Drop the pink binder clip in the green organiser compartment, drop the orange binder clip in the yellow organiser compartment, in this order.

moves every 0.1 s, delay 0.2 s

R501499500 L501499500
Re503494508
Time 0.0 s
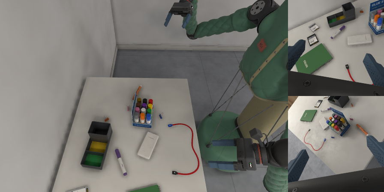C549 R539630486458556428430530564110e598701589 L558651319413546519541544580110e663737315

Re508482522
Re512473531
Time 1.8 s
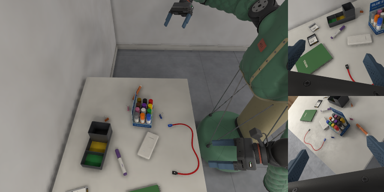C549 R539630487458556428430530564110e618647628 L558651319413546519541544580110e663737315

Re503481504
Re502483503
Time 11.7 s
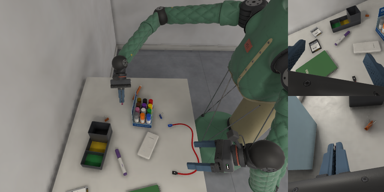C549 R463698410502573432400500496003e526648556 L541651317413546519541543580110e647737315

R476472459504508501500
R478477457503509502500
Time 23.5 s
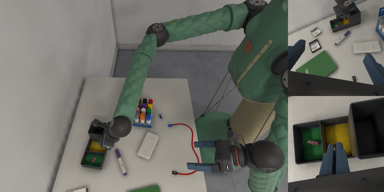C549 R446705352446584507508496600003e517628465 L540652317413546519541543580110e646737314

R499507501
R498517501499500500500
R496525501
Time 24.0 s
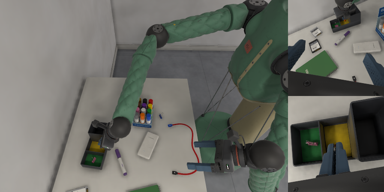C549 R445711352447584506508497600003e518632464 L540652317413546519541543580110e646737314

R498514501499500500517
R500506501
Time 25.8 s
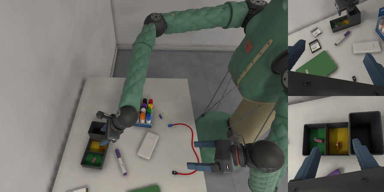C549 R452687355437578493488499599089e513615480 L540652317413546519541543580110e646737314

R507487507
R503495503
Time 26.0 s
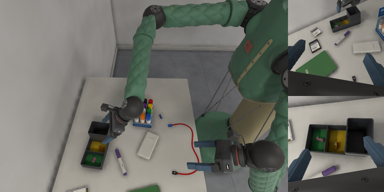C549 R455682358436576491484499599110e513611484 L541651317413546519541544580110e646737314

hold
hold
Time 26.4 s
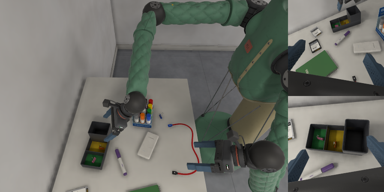C549 R455681358436576491484499599110e513611485 L540652317413546519541543580110e646737314

hold
hold
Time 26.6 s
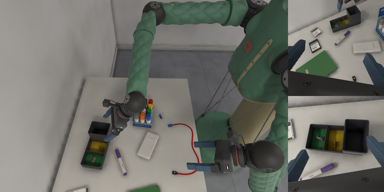C549 R455681358436576491484499599110e513611485 L540652317413546519541543580110e646737314

hold
hold
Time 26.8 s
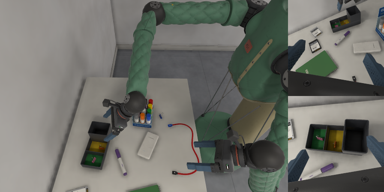C549 R455681358436576491484499599110e513611485 L540651317413546519541543580110e646737314

hold
hold
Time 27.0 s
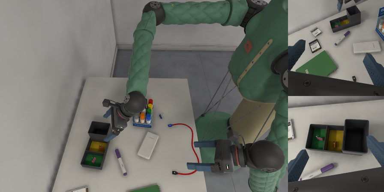C549 R455681358436576491484499599110e513611485 L540652317413546519541543580110e646737314

done
